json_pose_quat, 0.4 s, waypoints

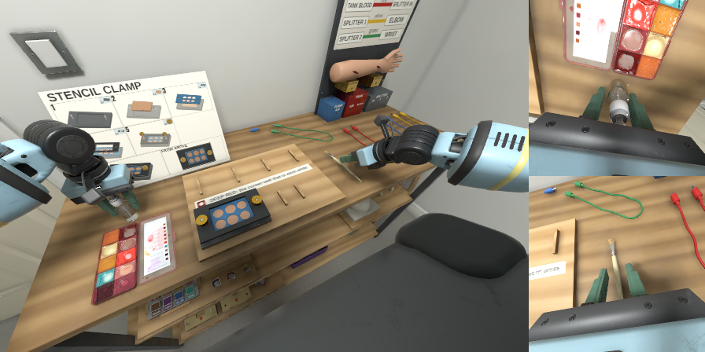R 500 -487 46, 70 1 -71, 3 -100 1, 31. L 585 198 42, -1 1 -100, -1 100 1, 41. Base. Head -24 46. Camera 192 -33 439, 63 -28 -72, -41 -91 0
{"right": {"position": [0.500, -0.487, 0.046], "rotation": [0.000, -0.925, -0.018, -0.379], "gripper": 0.031}, "left": {"position": [0.585, 0.198, 0.042], "rotation": [0.003, 0.004, -1.000, -0.006], "gripper": 0.041}, "base": [0.000, 0.000, 0.000], "head": [-0.421, 0.805]}

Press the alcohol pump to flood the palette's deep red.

{"right": {"position": [0.500, -0.487, 0.045]}, "left": {"position": [0.585, 0.198, 0.034], "rotation": [0.004, 0.004, -1.000, -0.007]}, "head": [-0.419, 0.804]}
